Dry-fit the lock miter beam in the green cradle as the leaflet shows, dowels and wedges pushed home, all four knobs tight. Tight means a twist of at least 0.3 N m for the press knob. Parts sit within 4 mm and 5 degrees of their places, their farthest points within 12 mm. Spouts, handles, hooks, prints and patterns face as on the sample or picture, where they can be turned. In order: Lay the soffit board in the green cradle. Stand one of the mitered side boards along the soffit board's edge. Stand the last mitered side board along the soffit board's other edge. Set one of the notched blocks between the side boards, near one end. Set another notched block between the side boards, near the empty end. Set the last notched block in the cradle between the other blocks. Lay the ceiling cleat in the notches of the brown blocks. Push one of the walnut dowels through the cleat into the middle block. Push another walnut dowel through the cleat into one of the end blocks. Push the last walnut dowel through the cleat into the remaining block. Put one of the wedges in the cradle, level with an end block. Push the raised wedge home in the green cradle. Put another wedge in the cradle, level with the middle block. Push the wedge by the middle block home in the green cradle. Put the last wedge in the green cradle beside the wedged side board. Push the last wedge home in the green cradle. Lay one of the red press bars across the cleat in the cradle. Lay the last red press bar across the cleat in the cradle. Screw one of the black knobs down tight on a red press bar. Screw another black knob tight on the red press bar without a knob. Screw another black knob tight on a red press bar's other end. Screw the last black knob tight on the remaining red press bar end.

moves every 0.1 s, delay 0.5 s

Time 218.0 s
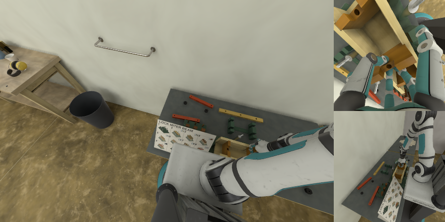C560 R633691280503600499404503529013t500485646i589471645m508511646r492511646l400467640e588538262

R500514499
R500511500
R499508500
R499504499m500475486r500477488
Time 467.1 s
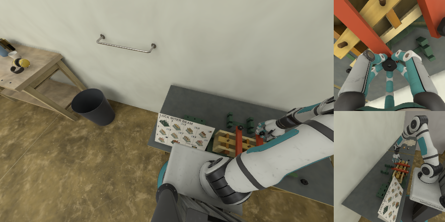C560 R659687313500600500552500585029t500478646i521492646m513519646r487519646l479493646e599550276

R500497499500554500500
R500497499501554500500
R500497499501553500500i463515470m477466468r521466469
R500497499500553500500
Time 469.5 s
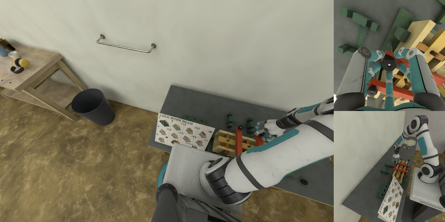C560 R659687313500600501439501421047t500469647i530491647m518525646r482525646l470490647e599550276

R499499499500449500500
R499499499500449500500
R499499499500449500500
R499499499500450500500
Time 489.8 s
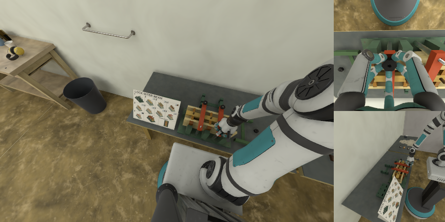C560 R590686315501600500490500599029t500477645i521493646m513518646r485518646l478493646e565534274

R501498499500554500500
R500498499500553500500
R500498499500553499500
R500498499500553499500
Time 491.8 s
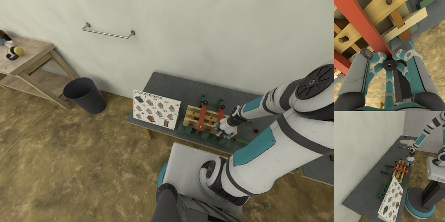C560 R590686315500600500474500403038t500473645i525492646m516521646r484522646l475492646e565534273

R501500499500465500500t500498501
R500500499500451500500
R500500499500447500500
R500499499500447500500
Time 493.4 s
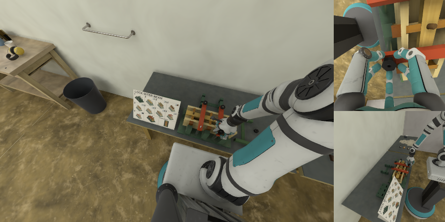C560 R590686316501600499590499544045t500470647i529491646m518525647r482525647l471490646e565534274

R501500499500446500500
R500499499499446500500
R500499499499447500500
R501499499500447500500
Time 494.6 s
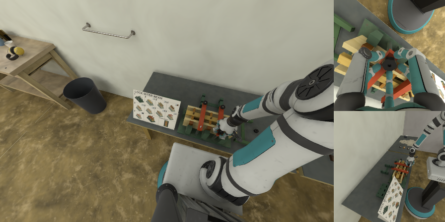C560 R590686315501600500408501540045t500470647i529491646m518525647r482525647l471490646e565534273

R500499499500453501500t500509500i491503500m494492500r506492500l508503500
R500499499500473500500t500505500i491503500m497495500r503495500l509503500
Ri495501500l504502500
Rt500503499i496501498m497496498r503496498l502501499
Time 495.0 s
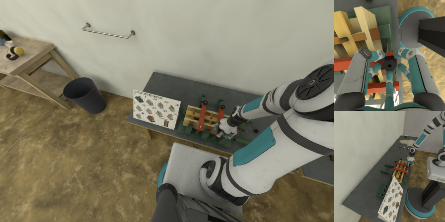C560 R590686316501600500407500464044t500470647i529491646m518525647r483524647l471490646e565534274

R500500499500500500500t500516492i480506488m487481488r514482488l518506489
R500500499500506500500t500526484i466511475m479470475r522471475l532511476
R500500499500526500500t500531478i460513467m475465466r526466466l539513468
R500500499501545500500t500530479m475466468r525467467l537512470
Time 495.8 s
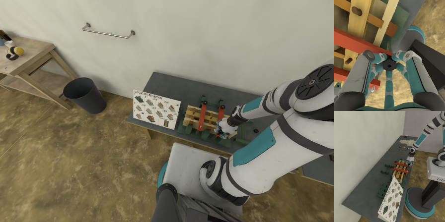C560 R590686316500600500415500447030t500478646i522494646m514519646r486518646l479493645e565534274

R500499499501554499500
R500499499501554499500
R500499499501553500500
R500499499500553500500
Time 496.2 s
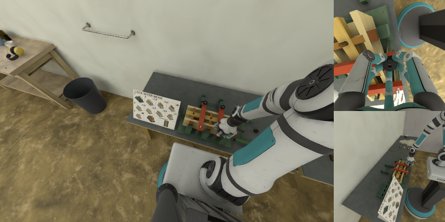C560 R590686316500600500401500513029t500478646i522494646m514519646r486518646l479493645e565534274

R500499499500554500500
R499499500501554499500
R500499500501553499500
R500499500500553500500
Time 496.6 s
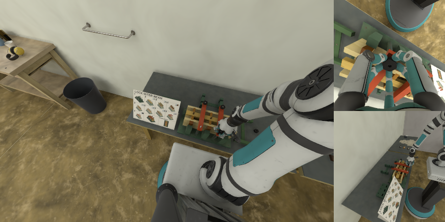C560 R590686315501600500447500585029t500478646i522494646m514519646r486518646l479493645e565534274

R500499500500554500500
R500499500500554499500m475467468r527469468l536512471
R500498500500553499500
R500498500501553500500
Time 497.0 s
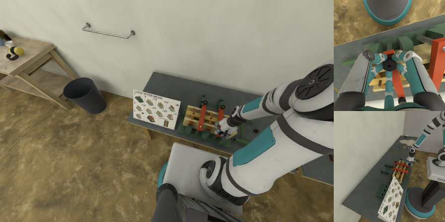C560 R590686315501600500514500599029t500478646i522494646m514519646r486518646l479493645e565534274

R500499500501554500500
R501498500500554499500i460510468
R501498500500553499500
R501498500500553500500
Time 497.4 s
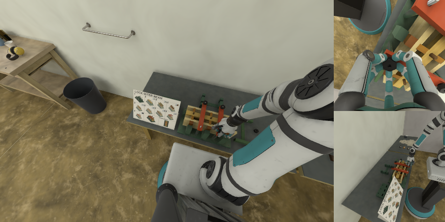C560 R590686315501600499580500560029t500478646i522494646m513519646r486518646l479493645e565534274

R501498500501554500500
R501498500500554500500
R501498500500554500500t500523486i468508478m480473478r522475478l529510480
R501498499500554500500t500508496i488503494m492490494r509491494l511504494
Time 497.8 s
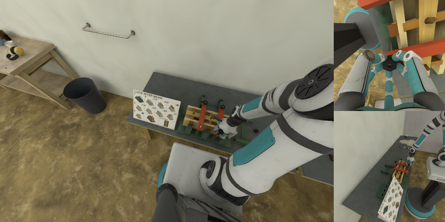C560 R590686315501600499597499476029t500478646i522494646m513519646r486518646l479493645e566534274

R501498499501553499500t500499500i500500501m500499500r500500501l500500501
R501498499500553500500i501500500m500501500r500501500l499500500
R501499499500552500500
R501500499500536500500t500500499i500500499m500500499r500500499l500500499
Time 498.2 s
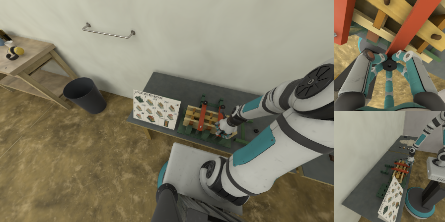C560 R590686315500600499559499420030t500478646i522494646m513519646r486518646l479493645e566534274

R500499499500515500500t500498499i502499499m501502499r499501499l499499499
Rt500494500i505498499m503504499r497505499l495498499
Rt500493500i506498500m504505499r496505499l493497500
Rt500496501i504498501m503503500r498504500l495498501
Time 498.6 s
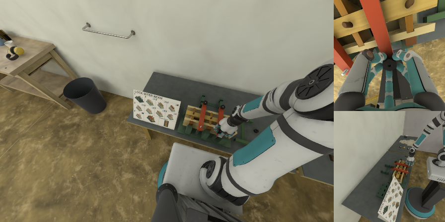C560 R590686316500600499486499401035t500475646i524493647m515521647r485520647l477493646e566534274

R500500499500499500500m501501500
R500500499500482500500
R501500499500461500500
R501500498500450500500
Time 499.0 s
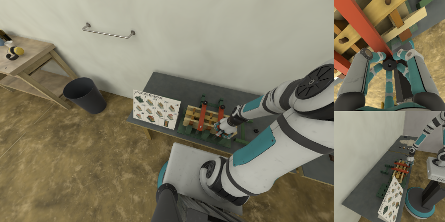C560 R590686316500600499473499404043t500471646i527492646m517524646r483523646l473491645e566534274

R500500498500447500500
R500499499500446500500
R500499499500446501500
R500499499500447501500
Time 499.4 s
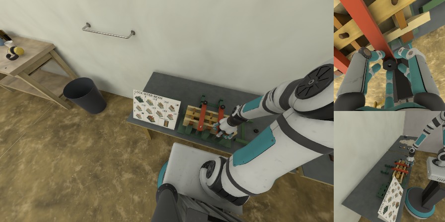C560 R590686316500600499500499400046t500469647i530490647m518525646r482525646l470490647e566534274

R501500499500447500500
R501499499500447500500
R500499499499447500500
R500499499499446500500
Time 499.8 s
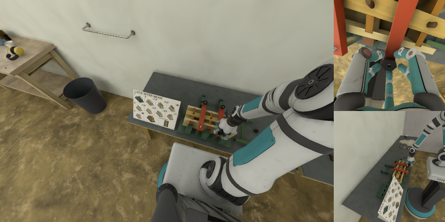C560 R590686315500600499577499437046t500469647i530490647m518525646r482525646l470490647e566534274

R500500499500446500500
R500500499500447501500
R500499499500447500500
R501499500500446500500
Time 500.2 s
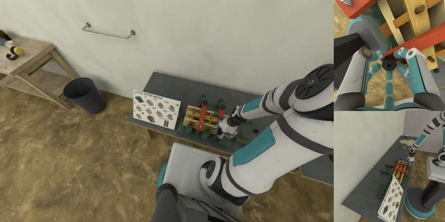C560 R590686315501600499600499510046t500469647i530490647m518525646r482525646l470490647e565534274

R501499499499446500500
R501500499499447500500
R500500499500447500500
R500499499500447501500
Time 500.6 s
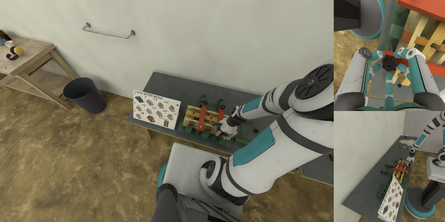C560 R590686315501600500563499578046t500469647i530490647m518525646r482525646l470490647e565534274

R500499499500447500500
R501499499500446500500
R500500499499446500500
R501499499499447500500
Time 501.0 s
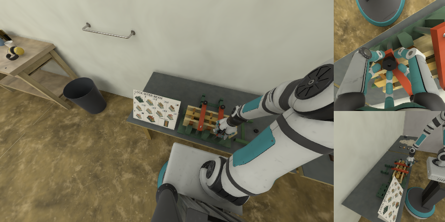C560 R590686315501600500489500599046t500469647i530490647m518525646r482525646l470490647e565534274

R500499499500447500500
R500499499500446500500
R500500499500446500500
R501500499500447501500
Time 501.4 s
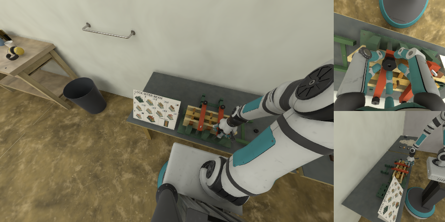C560 R590686316501600500428501570046t500469647i530490647m518525646r482525646l470490647e565534274

R501500499500447501500t500504500i496501500m499498501r502497500l503501500
R500499499500446500500t500507500i493502500m497495501r504495500l506502500
R500499499500456500500t500510500i490503500m495493500r506492500l510503500
R500499499500477500500t500505500i494502500r504494500l507502500
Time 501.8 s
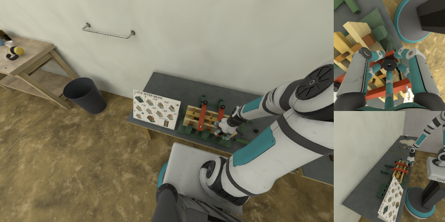C560 R590686316501600500400501498046t500469647i530490647m518525646r482525646l470490647e565534274

Rt500500499m496495500r503496500l505502500
Rt500506497i492502496m496494497r504494497l507502497
Rt500519491i476507486m486481487r514481487l522508487
R500500499500510500500t500529483i463512473m478470474r522470474l535512474
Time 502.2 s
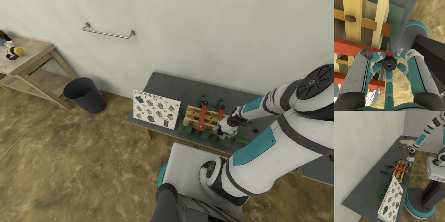C560 R590686316500600500430500429034t500476647i524492648m515521647r485520647l476492647e566534274

R500500499500531500500t500532479i459513467m476467468r525467468l539513468
R500500499500547500500
R500499499500553500500i461513468l538510469
R500499499500554500500t500530480m474469469r523467469
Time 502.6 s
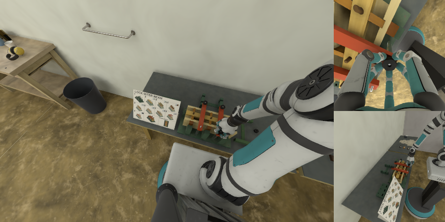C560 R590686316500600500431500428032t500476647i522493647m514519647r486519647l478492647e566534274

R500499499501554499500m474470469l539508469
R500499499501554499500
R500499499501553500500
R500499500500553500500
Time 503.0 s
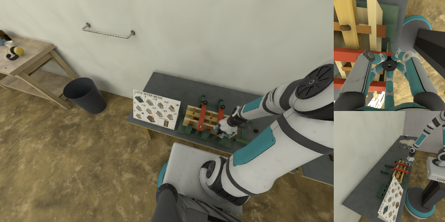C560 R590686315500600500403500478030t500478646i521492647m516517646r488519646l478495646e566534274

R500499500500554500500
R500499500501554500500i462515468m473470470l539507469
R500499500501554500500
R500499500501554500500
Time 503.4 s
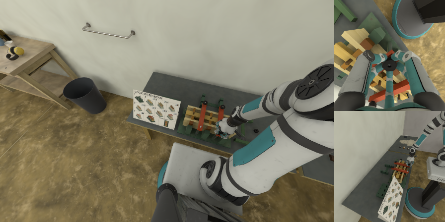C560 R590686315501600500416501554030t500478646i521492646m515517646r487519646l479494646e566534274

R500499500501554500500
R500499500501554499500
R501499500500553499500i461511469m476468470l538512469
R501498500500553500500i461509469m478467470r528470469l537514469
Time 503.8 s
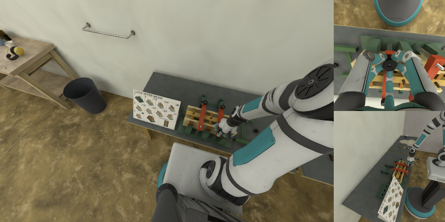C560 R590687315501600500479501598030t500478646i521493646m514518646r486519646l479494646e566534274

R501498499501554500500i461508470m479467470r529471469l537515469
R501498499501554500500
R501498499501554500500i461507470m479467470
R501498499500554499500
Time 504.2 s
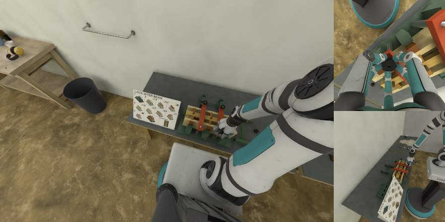C560 R590687315501600499554500584030t500478646i521497646m511520646r483516646l480490646e566534274

R501498499500554499500
R501498499501553500500i460508469r529471469l537515469
R501498499501553500500
R501498499500554499500
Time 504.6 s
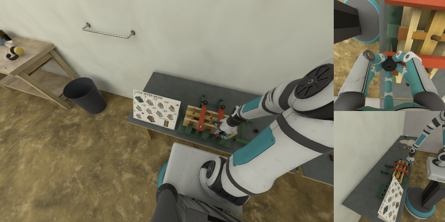C560 R590687315500600499599500510029t500478646i521495646m512519646r484517646l479492646e566534274

R501498499500554499500t500521488i472506482m484477482r520478482l527510482
R501498499500553500500t500505498i493504497m494495497r503493497l508500497
R501498499501553500500t500499500i501503500m497502500r497498500l501497500
R501498499500554499500i501503500m497502500l500497500
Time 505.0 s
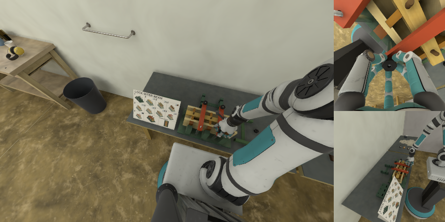C560 R590687315500600499583500445030t500478646i521494646m513519646r485518646l479493646e566534274

R500499499500551500500t500499499i501502499m498501499r498499499l500498499
R500499499500532500500t500500499m499501499
Rt500497499i503500499m500503499r497501499l498497499
Rt500494500i506498500m502505500r496504500l495497500
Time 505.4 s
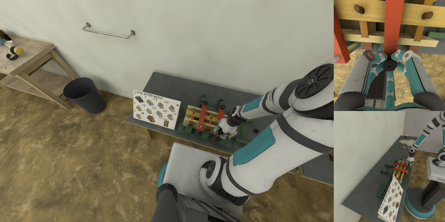C560 R590686316500600500520500402033t500477647i522492647m516519647r486520647l477494647e566534274

R500499499500500500500t500494500i507497500m503506500r497505500l494497500
Ri504497500m503503500r499504500l496499500
R500500499500496500500t500499500m501500500l498500500
R500500498500478500500
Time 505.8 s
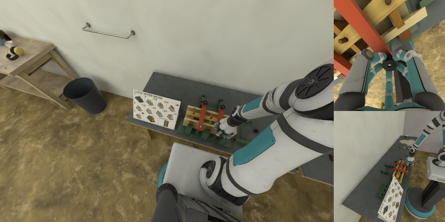C560 R590686316500600499472499404036t500475646i524494646m515521646r484520646l476492646e566534274

R500500498500458500500m500499500
R501500499500449500500
R501500499500447500500
R500499499500446501500
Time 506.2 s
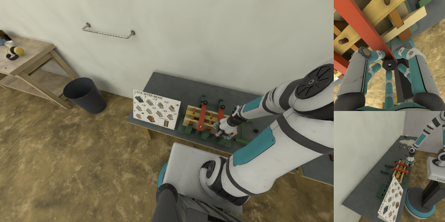C560 R590686316500600499474499404047t500469646i530491646m518526646r481525646l471490646e566534274

R500499499499446501500
R501499499500447500500
R500500499500447500500
R500499499500446500500
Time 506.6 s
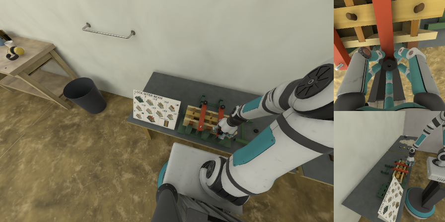C560 R590687315501600499549499413046t500469646i530490646m518525646r481525646l471490646e566534274

R500499499500446500500
R500499499499446500500
R501500499499447500500
R501500500500447501500
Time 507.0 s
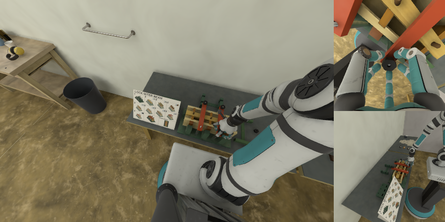C560 R590686315501600499593499464046t500469646i530490646m518525646r481525646l471490646e566534274

R500499499500446501500
R500499499500446500500
R500499499500446500500
R501500499499447500500
